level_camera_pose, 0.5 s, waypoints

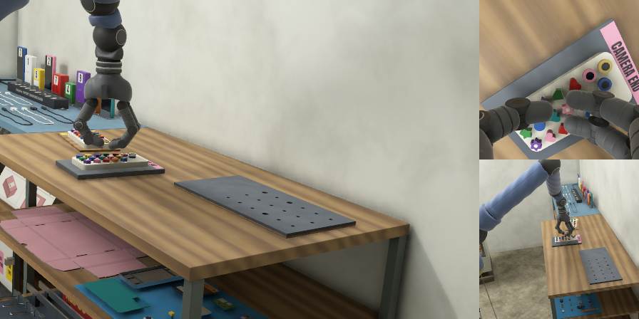R -285 377 1664, 2 100 -1, 100 -2 -3, 12, tips 0 -18 158, 15 17 160, -15 17 160. Base. Camera 429, 2 22 97, 100 -9 0
R429594666502600499600498497012t500500500i500500500m500500500 B500500500

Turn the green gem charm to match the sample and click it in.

R429596666501600498598500521012
